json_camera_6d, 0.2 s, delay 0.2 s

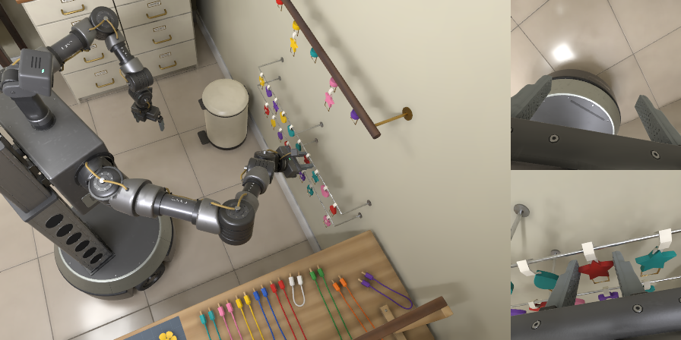R 191 -37 1490, 79 -8 61, 40 82 -42, 43. L -470 -207 1799, -4 47 88, 93 34 -14, 110. Base. Camera 2085, 4 -47 -88
{"right": {"position": [0.191, -0.037, 1.490], "rotation": [0.465, -0.573, -0.675, 0.400, 0.816, -0.417], "gripper": 0.043}, "left": {"position": [-0.470, -0.207, 1.799], "rotation": [0.364, -0.814, 0.452, 0.930, 0.340, -0.137], "gripper": 0.110}, "base": [0.000, 0.000, 0.000]}

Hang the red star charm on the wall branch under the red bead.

{"right": {"position": [0.169, -0.038, 1.475], "rotation": [0.465, -0.573, -0.675, 0.399, 0.816, -0.418], "gripper": 0.043}, "left": {"position": [-0.470, -0.207, 1.799], "rotation": [0.364, -0.814, 0.452, 0.930, 0.340, -0.138], "gripper": 0.110}, "base": [0.000, 0.000, 0.000]}
